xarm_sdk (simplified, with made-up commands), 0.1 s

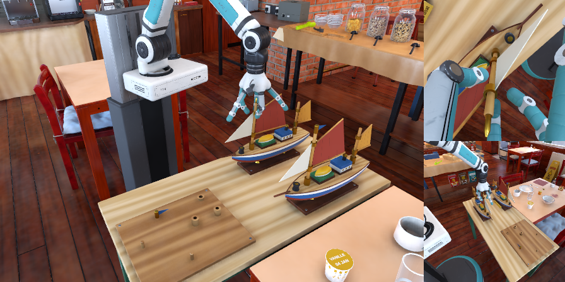R 550 56 229, 0 2 -100, -89 45 1, 35, tips 0 -26 146, 110 -36 132, 15 21 146, -15 20 146, -107 -35 134. Base. Camera 1147 -763 713, -60 61 -51, 72 70 -2
arm.set_servo_cartesian([549.8, 55.7, 229.5, 179.7, 1.1, -116.7])
arm.set_gripper_position(189)
arm.move_thumb(0.0, -25.9, 146.1)
arm.move_index(109.5, -35.8, 132.2)
arm.move_middle(15.0, 20.7, 146.4)
arm.move_ring(-15.0, 20.3, 146.3)
arm.move_little(-106.7, -34.7, 134.4)
base.move(0.0, 0.0, 0.0)

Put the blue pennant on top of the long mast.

arm.set_servo_cartesian([549.8, 55.4, 229.4, 179.7, 1.1, -116.7])
arm.set_gripper_position(187)
arm.move_thumb(0.0, -25.1, 146.5)
arm.move_index(111.7, -36.5, 130.1)
arm.move_middle(14.7, 20.8, 146.3)
arm.move_ring(-15.4, 20.7, 146.3)
arm.move_little(-112.5, -37.0, 129.4)
